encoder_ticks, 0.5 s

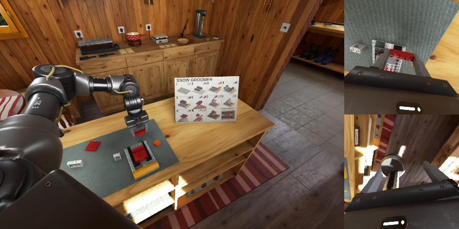R joints 135 41 -119 116 -78 31 159, 459 -305 381, 0 0 -100, 0 -100 0, 110. L joints 90 56 -108 96 -72 -3 7, 495 438 103, 1 1 -100, 84 -54 1, 62. Torso joints 789. Base. Head 28 42. Camera 124 40 691, 66 35 -67, 47 -88 0
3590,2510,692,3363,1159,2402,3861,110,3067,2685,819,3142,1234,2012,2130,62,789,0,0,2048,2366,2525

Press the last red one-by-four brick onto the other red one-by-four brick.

3589,2511,692,3364,1159,2400,3863,110,3044,2733,827,3371,1216,1938,2302,52,789,0,0,2048,2365,2525
